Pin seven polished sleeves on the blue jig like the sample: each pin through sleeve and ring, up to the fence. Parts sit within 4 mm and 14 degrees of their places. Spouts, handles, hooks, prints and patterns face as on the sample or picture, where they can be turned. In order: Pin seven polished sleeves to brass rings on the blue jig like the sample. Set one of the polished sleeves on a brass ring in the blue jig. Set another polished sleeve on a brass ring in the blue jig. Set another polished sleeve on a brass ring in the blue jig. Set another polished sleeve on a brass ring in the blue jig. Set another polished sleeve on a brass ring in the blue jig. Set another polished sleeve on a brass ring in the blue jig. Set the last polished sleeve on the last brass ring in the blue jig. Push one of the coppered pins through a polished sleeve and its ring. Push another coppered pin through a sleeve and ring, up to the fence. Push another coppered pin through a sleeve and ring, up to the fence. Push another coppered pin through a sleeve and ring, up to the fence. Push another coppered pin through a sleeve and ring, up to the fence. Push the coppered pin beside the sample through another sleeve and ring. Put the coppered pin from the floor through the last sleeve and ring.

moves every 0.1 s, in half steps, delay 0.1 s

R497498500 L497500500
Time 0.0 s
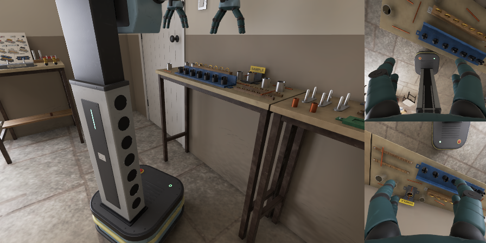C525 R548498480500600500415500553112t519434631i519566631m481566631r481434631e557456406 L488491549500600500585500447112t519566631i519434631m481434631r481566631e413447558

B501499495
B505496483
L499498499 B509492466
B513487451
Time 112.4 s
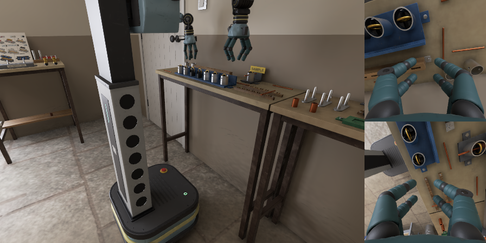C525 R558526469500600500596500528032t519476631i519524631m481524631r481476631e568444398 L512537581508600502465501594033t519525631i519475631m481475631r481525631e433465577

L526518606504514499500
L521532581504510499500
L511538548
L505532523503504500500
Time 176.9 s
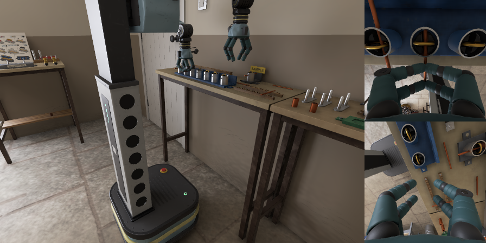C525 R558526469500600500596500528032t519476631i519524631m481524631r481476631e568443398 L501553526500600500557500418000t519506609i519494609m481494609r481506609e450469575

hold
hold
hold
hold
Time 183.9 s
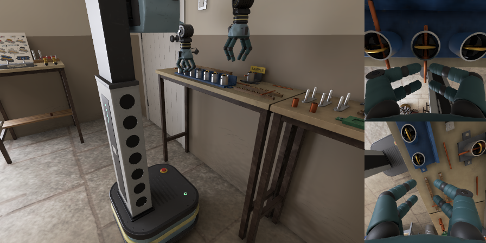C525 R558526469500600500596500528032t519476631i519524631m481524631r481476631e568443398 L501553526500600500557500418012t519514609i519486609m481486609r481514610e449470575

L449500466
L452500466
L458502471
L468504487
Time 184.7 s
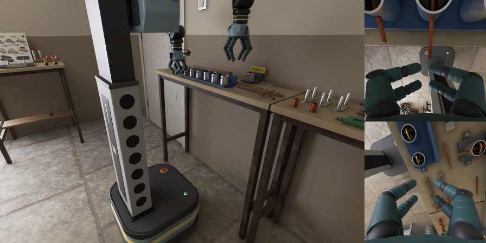C525 R558526469500600500596500528032t519476631i519524631m481524631r481476631e568443398 L490554521500600500557500418012t519514609i519486609m481486609r481514610e444472575

L497504506
L506502506
L511500509
L514498511
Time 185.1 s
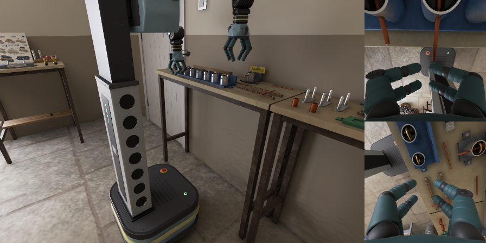C525 R558526469500600500596500528032t519476631i519524631m481524631r481476631e568443398 L490555522500600500557500418012t519514609i519486609m481486609r481514610e443472575

L517498511
L518500513
L518500513e513492499
L517500511
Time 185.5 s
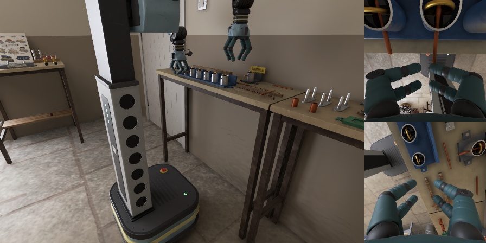C525 R558526469500600500596500528032t519476631i519524631m481524631r481476631e568443398 L493555524500600500557500418012t519514609i519486609m481486609r481514610e444471575

L514498509
L508498506
L504498504
L501500501
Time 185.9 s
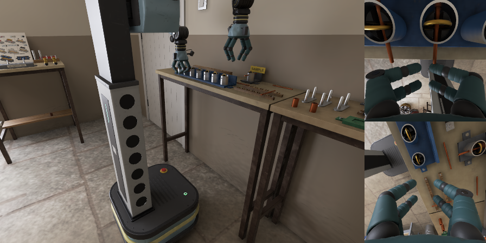C525 R558526469500600500596500528032t519476631i519524631m481524631r481476631e568443398 L495555526500600500557500418012t519514609i519486609m481486609r481514610e445470575

hold
hold
hold
hold
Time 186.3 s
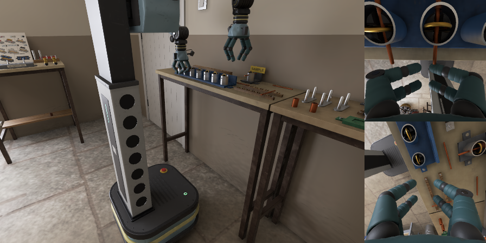C525 R558526469500600500596500528032t519476631i519524631m481524631r481476631e568443398 L495555526500600500557500418012t519514609i519486609m481486609r481514610e445470575

hold
L499494499
L500486500t500507501i500494500m500494500r500505500
L503466500500496500500t500518504i500485504m500485503r500514503
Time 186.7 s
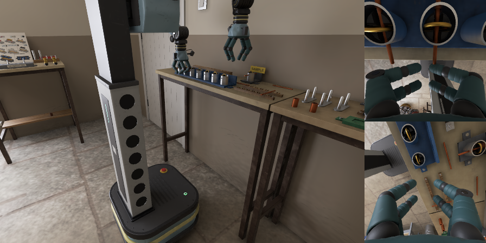C525 R558526469500600500596500528032t519476631i519524631m481524631r481476631e568443398 L495555526500600500557500418012t519514609i519486609m481486609r481515610e445470575

L508448503500488500500t500534515i500473518m500473518r500527518
L523430506501470501500t500544519i500470521m500470521r500530521
L537424509501450501500t500524515m500477516r500523516
L552432513500430500500t500506507i500484507m500484507r500517507
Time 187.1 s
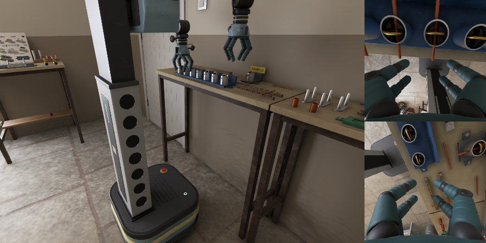C525 R558526469500600500596500528032t519476631i519524631m481524631r481476631e568443398 L498546527500600500565500424079t519554627i519459627m481459627r481541627e444467576

L562450517500418500500t500496502
L569470519500412500500t500497501i500495501e542492492
L571486518500410500500e548498489
L571494518500408500500m500499500e551500486
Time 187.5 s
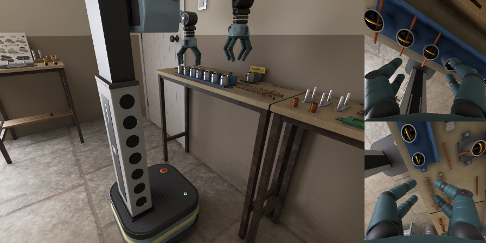C525 R558526469500600500596500528032t519476631i519524631m481524631r481476631e568443398 L507539529500600500590500456090t519554631i519448631m481448631r481553631e449465575

L569498519501408499500e550504485
L569500519501410499500e547504485
L571500520501416499500
L569498519500432497500
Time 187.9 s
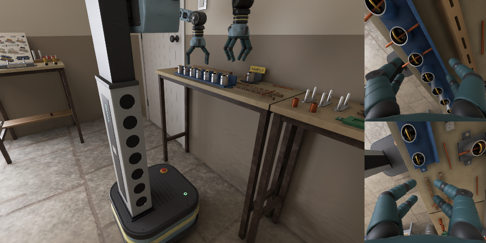C525 R558526469500600500596500528032t519476631i519524631m481524631r481476631e568443398 L520538533499600500599501513090t519553631i519447631m481447631r481554631e457465573

L569498519500450497500
L569498519501470499500
L569500519
L569502519501494499500
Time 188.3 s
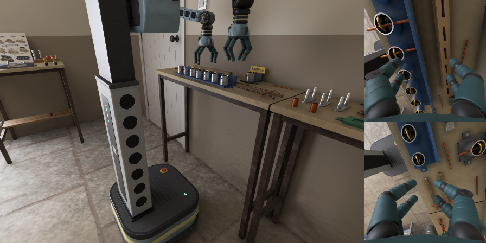C525 R558526469500600500596500528032t519476631i519524631m481524631r481476631e568443398 L533538536499600500591501541090t519553631i519447631m481447631r481554631e465466570

L569506519
L568520520
L563536519
L554554515
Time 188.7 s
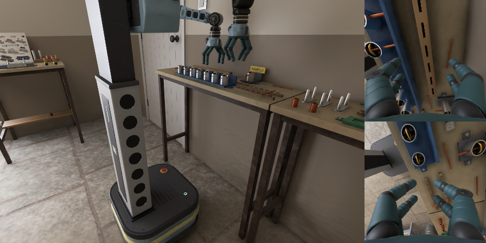C525 R558526469500600500596500528032t519476631i519524631m481524631r481476631e568443398 L544540540499600500591501542090t519553631i519447631m481447631r481554631e473468565

L540564512
L523556506
L510540504
hold
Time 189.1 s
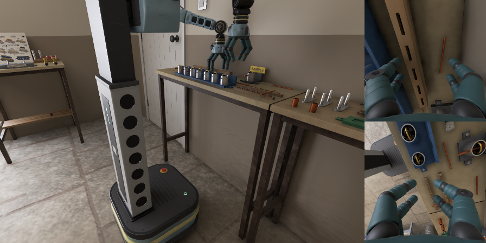C525 R558526469500600500596500528032t519476631i519524631m481524631r481476631e567443398 L551550541499600500591501542090t519553631i519447631m481447631r481554631e479473559

hold
hold
hold
L497508500
L496514501
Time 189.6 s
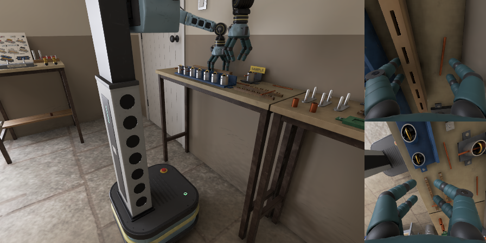C525 R558526469500600500596500528032t519476631i519524631m481524631r481476631e568443398 L551552542500600500591500542090t519553631i519447631m481447631r481554631e480474558

L496520501
L497522500
L497522500
L497518500
